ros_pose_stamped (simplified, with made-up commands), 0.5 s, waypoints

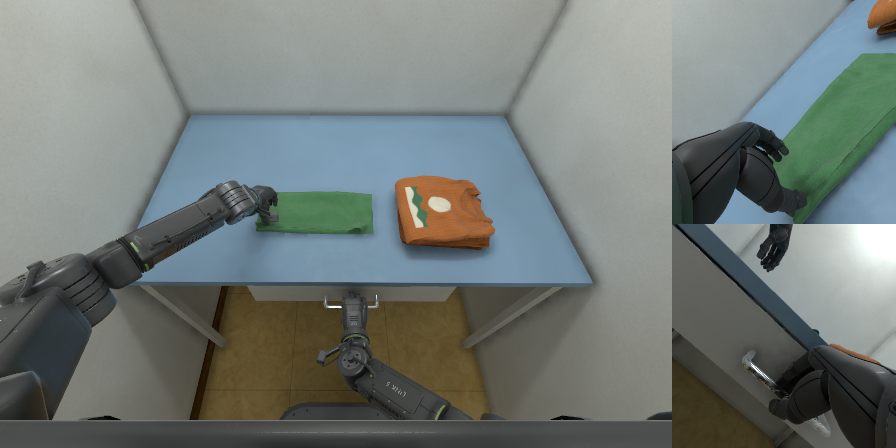R 410 -31 712, 50 0 -87, 87 0 50, 11, tips 13 27 105, 17 50 106, 3 52 105, -10 51 103, -23 54 92. L 614 177 868, 8 -2 -100, -98 17 -8, 47, tips 12 -9 105, 18 -69 105, 4 -69 105, -11 -69 102, -23 -71 92. Base. Head 0 54. Camera 126 1 1499, 58 0 -82, 0 -100 0
right_pose: {position: {x: 0.4101, y: -0.0308, z: 0.7119}, orientation: {x: 0.683, y: 0.684, z: 0.182, w: 0.182}}
right_gripper: {position: 0.0112}
right_thumb: {thumb_x: 0.0126, thumb_y: 0.0270, thumb_z: 0.1048}
right_index: {index_x: 0.0174, index_y: 0.0496, index_z: 0.1060}
right_middle: {middle_x: 0.0033, middle_y: 0.0521, middle_z: 0.1052}
right_ring: {ring_x: -0.0105, ring_y: 0.0513, ring_z: 0.1027}
right_little: {little_x: -0.0227, little_y: 0.0545, little_z: 0.0918}
left_pose: {position: {x: 0.6136, y: 0.1772, z: 0.8676}, orientation: {x: -0.644, y: 0.764, z: -0.031, w: 0.024}}
left_gripper: {position: 0.0469}
left_thumb: {thumb_x: 0.0124, thumb_y: -0.0095, thumb_z: 0.1049}
left_index: {index_x: 0.0178, index_y: -0.0690, index_z: 0.1054}
left_middle: {middle_x: 0.0037, middle_y: -0.0689, middle_z: 0.1053}
left_ring: {ring_x: -0.0107, ring_y: -0.0695, ring_z: 0.1025}
left_little: {little_x: -0.0234, little_y: -0.0709, little_z: 0.0916}
base: {forward: 0.0000, left: 0.0000, turn_left: 0.000}
head: {pan: 0.000, tilt: 0.951}

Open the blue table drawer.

right_pose: {position: {x: 0.4100, y: -0.0309, z: 0.7119}, orientation: {x: 0.683, y: 0.684, z: 0.182, w: 0.182}}
right_gripper: {position: 0.0000}
right_thumb: {thumb_x: 0.0127, thumb_y: 0.0317, thumb_z: 0.1040}
right_index: {index_x: 0.0174, index_y: 0.0418, index_z: 0.1051}
right_middle: {middle_x: 0.0033, middle_y: 0.0427, middle_z: 0.1053}
right_ring: {ring_x: -0.0106, ring_y: 0.0423, ring_z: 0.1022}
right_little: {little_x: -0.0227, little_y: 0.0450, little_z: 0.0919}
left_pose: {position: {x: 0.6137, y: 0.1772, z: 0.8675}, orientation: {x: -0.644, y: 0.764, z: -0.031, w: 0.024}}
left_thumb: {thumb_x: 0.0125, thumb_y: -0.0092, thumb_z: 0.1049}
left_index: {index_x: 0.0178, index_y: -0.0686, index_z: 0.1054}
left_middle: {middle_x: 0.0037, middle_y: -0.0690, middle_z: 0.1052}
left_ring: {ring_x: -0.0107, ring_y: -0.0697, ring_z: 0.1025}
left_little: {little_x: -0.0234, little_y: -0.0710, little_z: 0.0916}
base: {forward: 0.0002, left: -0.0001, turn_left: 0.000}
